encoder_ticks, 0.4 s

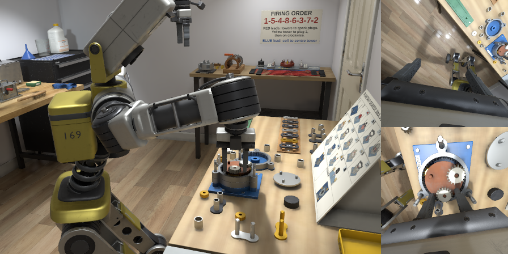R joints 114 37 -115 115 -77 73 3, 383 -128 900, 0 1 -100, 94 -35 -1, 48. L joints -10 133 42 84 134 -115 24, 339 340 1229, 0 0 -100, 0 -100 0, 110. Torso joints 344. Base. Camera 54 -972 1366, 21 91 -35, 97 -24 -3
3342,2468,735,3360,1177,2874,2077,48,1937,3557,2524,3004,3571,738,2326,110,344,0,0,2048

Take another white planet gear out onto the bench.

3342,2467,735,3360,1177,2874,2077,36,1938,3557,2524,3005,3571,738,2327,110,344,0,0,2048
